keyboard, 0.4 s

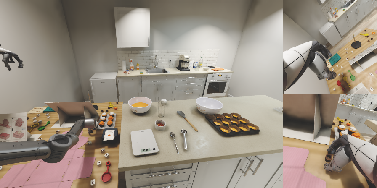R -477 759 861, -38 92 6, 17 0 99, 45, tips 14 20 134, 26 81 135, 7 82 135, -11 43 71. L -951 170 890, 0 100 0, -3 0 -100, 61, tips 12 -12 134, 26 -89 135, 7 -90 135, -11 -43 71. Base. Camera 779, 0 41 91, 100 1 0

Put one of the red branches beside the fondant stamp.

R> d11 r34 s10 e1 x1
